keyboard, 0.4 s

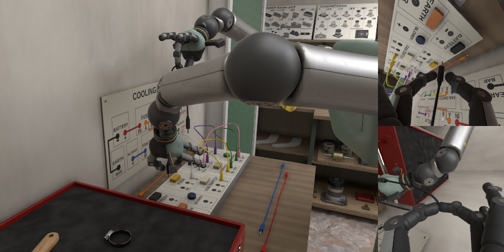R -31 80 810, -37 41 -83, -17 -91 -38, 0, tips 0 -12 129, 23 78 145, 0 2 132, -23 78 145. L -61 377 821, -1 83 55, -98 10 -16, 13, tips 0 16 144, 23 -103 129, 0 -14 146, -23 -102 129. Base. Camera 544, 0 29 96, 100 -1 0

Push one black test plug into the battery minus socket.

R> a2 f18 s1 L> a2 f16 x13 thumb 0 -3 0 middle 0 5 -1
